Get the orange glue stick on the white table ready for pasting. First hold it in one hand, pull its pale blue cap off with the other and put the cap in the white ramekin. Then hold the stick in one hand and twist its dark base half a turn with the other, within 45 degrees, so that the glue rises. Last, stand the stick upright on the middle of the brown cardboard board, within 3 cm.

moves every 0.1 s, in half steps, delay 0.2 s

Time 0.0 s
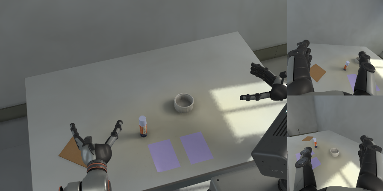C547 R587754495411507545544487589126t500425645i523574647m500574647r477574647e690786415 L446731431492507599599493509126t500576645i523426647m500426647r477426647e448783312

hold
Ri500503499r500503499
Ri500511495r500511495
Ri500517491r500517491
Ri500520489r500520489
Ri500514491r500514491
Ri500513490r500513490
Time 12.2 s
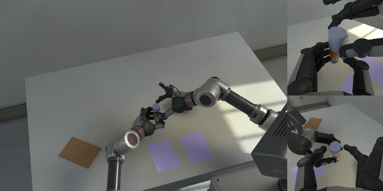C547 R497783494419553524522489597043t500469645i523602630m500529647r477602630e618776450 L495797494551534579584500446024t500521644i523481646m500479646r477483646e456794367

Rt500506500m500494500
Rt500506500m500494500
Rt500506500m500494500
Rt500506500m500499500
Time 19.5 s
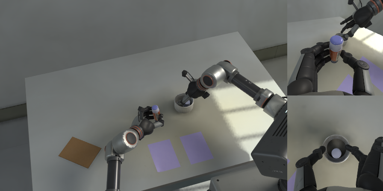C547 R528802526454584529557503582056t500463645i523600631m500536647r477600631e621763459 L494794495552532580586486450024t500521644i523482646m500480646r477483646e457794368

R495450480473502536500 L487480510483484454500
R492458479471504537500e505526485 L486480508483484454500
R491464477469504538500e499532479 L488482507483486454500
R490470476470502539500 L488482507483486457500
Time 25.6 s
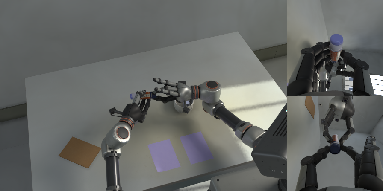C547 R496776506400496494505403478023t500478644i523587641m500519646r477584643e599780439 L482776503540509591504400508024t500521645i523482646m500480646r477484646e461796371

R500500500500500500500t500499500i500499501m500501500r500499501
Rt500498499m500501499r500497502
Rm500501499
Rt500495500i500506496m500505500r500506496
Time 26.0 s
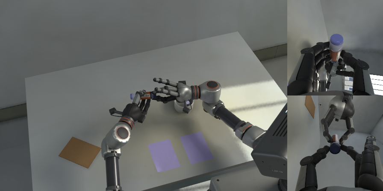C547 R496776506400496494505403478028t500476644i523586642m500522647r477584643e599780439 L482776503540509591504400508024t500521645i523482646m500480646r477484646e461796371

Rt500494500i500509494m500506500r500510494
Rt500495501r500515490
Rt500498501i500506496r500509493
Ri500504496m500501500
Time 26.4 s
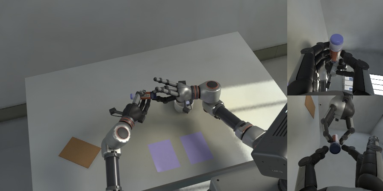C547 R496776506400496494505403478036t500472644i523592638m500526646r477590640e599780439 L482776503540509591504400508024t500521645i523482646m500480646r477483646e461796371

Ri500505496r500504497
Ri500507494r500505496
Ri500506495
Rr500504497
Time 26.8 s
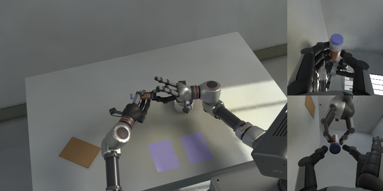C547 R496776506400496494505403478039t500471645i523599632m500528646r477595636e599780439 L482776503540509591504400508024t500521645i523482646m500480646r477483646e461796371

R503500501t500497500i500503497m500503500r500504497 L497500499
R510500501t500491500m500509500 L485500498
R522500501t500486500m500514500r500504496e509510495 L468500494500500504500
R534498502502498496500t500486500i500504496m500513500r500504496 L444502485501504521500
R542496503505498492500 L423506477501506537500
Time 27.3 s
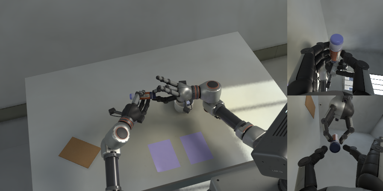C547 R498776506400496494505403478047t500467645i523600632m500532646r477598633e600781439 L480776503540509591504400508024t500521645i523482646m500480646r477483646e460795370

R543494504510496482500t500495500i500503498 L410510468503508547500
R540490504514492473500 L409514462505508553500
R535486504518490468500i500503497 L411518458503508555500m500522491r500513496
R533486503520490467500i500501499 L412520456503508555500
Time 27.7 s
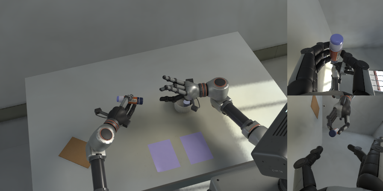C547 R506775507401507492496404472069t500456645i523601631m500542646r477598633e609782442 L463777497540519589533406505024t500521645i523482646m500480646r477483646e449789365

R530486503519490465500 L413522455503508555500e467476462
R527484502519490465500 L415526454503508555500
R524484504519490465500 L418528454504508556500
R523484503520490464500 L421530455504508556500
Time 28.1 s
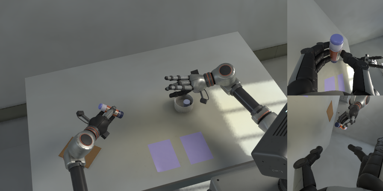C547 R513773507406533488474413458069t500456645i523603629m500543646r477598633e617774451 L444782487535533588569428500024t500521645i523482646m500480646r477483646e441783356

R520484502519490462500 L423534455503508555500
R520484502519490462500e500444531 L425538454503508555500
R517486501519490462500 L432542457503508555500
R516488499520490464500 L438544460504506552500
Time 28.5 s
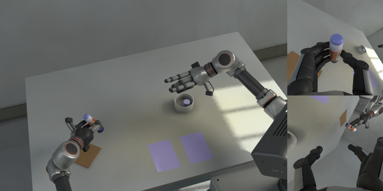C547 R519770508420559489456430444069t500456645i523602629m500543646r477598633e620762459 L426790477524543587592462493024t500521645i523482646m500480646r477483646e437779347

R514490501516492469500 L451542469502506541500
R510492501513494476500 L464536480502504529500
R506494501508496483500 L479526489501502516500
R504496500504498491500 L490516495
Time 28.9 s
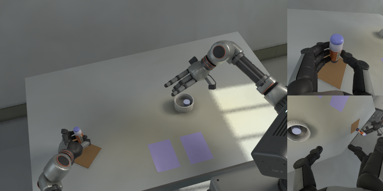C547 R522768508438578494445451433069t500456645i523602629m500543646r477598633e619752463 L413799469513547587599496487024t500521645i523482646m500480646r477483646e437780342

L496506498
hold
hold
hold
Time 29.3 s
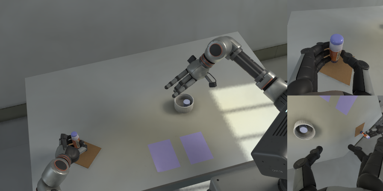C547 R523768508443582496443456430069t500456645i523602629m500543646r477598633e619750464 L411802468511548587599501487024t500521645i523482646m500480646r477483646e438780342

L500512500502498499500
L500524500
L500526500502500499500
L500522500
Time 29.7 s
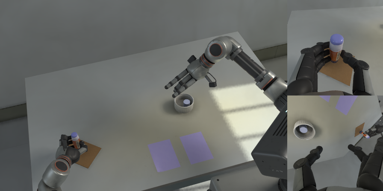C547 R523768508442582496443456430069t500456645i523602629m500543646r477598633e619750464 L411805468511547587599500488024t500521645i523482646m500480646r477483646e439782342

L502516499
L500508500
hold
hold
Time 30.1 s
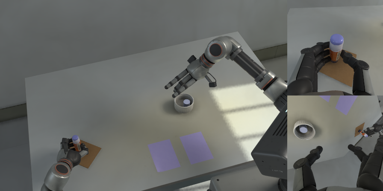C547 R523768508442582496443456430069t500456645i523602629m500543646r477598633e618750464 L411808468511547588599500487024t500521645i523482646m500480646r477483646e441784342

L500504500t500477491i500514495m500517494r500510497
Lt500492497i500505498m500506498r500503499
Lt500501500i500499500m500499500r500499500
Lt500501500
Lt500501500i500498500m500498500r500498500
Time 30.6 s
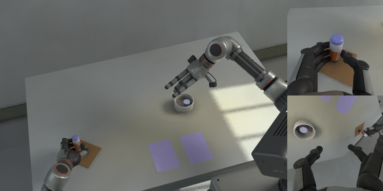C547 R523768508442582496443456430069t500456645i523602629m500543646r477598633e618750464 L411808468511547588599500487027t500523645i523481646m500479646r477482646e441784342

Lt500502500i500498500m500498500r500497500
Lt500505500i500494500m500494500r500492500
Lt500512499i500488500m500489500r500486500
Lt500510500m500491500
L500498500
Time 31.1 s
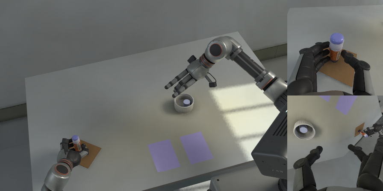C547 R523768508442582496443456430069t500456645i523602629m500543646r477598633e619750464 L411809468511547588599500487033t500526645i523477646m500475647r477478646e441784342

hold
hold
L499500498
L499498487
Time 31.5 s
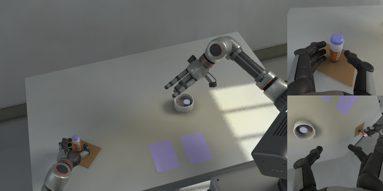C547 R523768508442582496443456430069t500456645i523602629m500543646r477598633e618750464 L411808468511547588599500487049t500534645i523468646m500467647r477467646e441784342

L497492472
R500500500 L493472455e494490456
L492454444
L493442443
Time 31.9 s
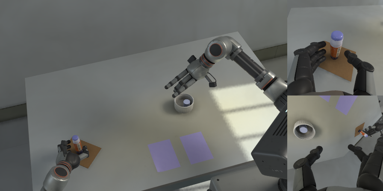C547 R523768508442582495443456430069t500456645i523602629m500543646r477598633e618750464 L410806462511547588599500488050t500535645i523468646m500467647r477467646e440783336

L494436452
L495446461
L496460470
L497476480499500498500
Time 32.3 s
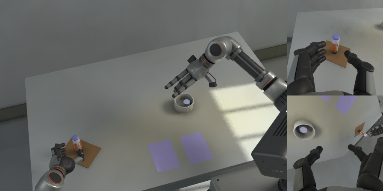C547 R523768508442582495443456430069t500456645i523602629m500543646r477598633e618750464 L409793451511547588599500488050t500535645i523468646m500467647r477467646e437776325

L498488489
L500494496
hold
hold
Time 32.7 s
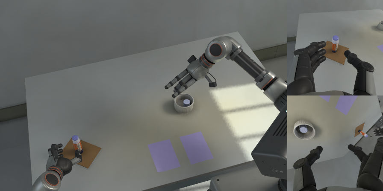C547 R523768508442582495443456430069t500456645i523602629m500543646r477598633e618750464 L408789448511547587599500488050t500535645i523468646m500467647r477467646e436773322

hold
hold
hold
hold
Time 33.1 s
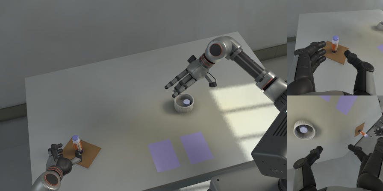C547 R523768508442582496443456430069t500456645i523602629m500543646r477598633e618750464 L409789448511547587599500488050t500535645i523468646m500467647r477467646e436773322

hold
hold
hold
hold
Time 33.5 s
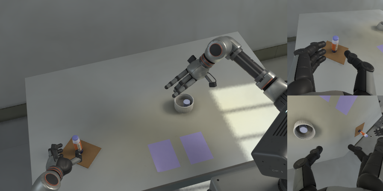C547 R523768508442582496443456430069t500456645i523602629m500543646r477598633e618750464 L409789448511547587599500488050t500535645i523468646m500467647r477467646e436773322

done
